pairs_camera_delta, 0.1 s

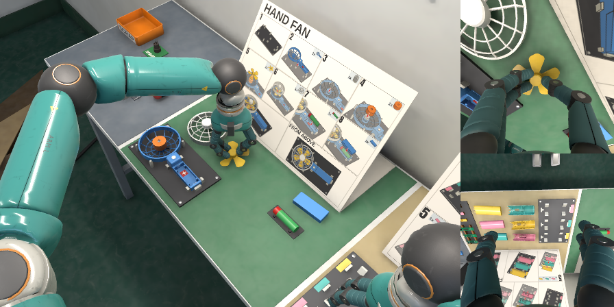R 203 242 561, 5 62 79, -65 -58 49, 126, tips 0 -75 146, 12 74 147, -12 74 147. L 8 -8 1014, 5 61 79, 100 0 -5, 12, tips 0 15 145, 12 -14 147, -12 -15 146. Base. Camera 814, -5 -62 -79

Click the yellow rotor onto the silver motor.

L: position x=-2 y=-6 z=-7 grip=-12 thumb thumb_x=+0 thumb_y=-10 thumb_z=-4 index index_x=+0 index_y=+9 index_z=-3 middle middle_x=+0 middle_y=+6 middle_z=-2 | base forward=+0 left=+0 turn_left=+0.0
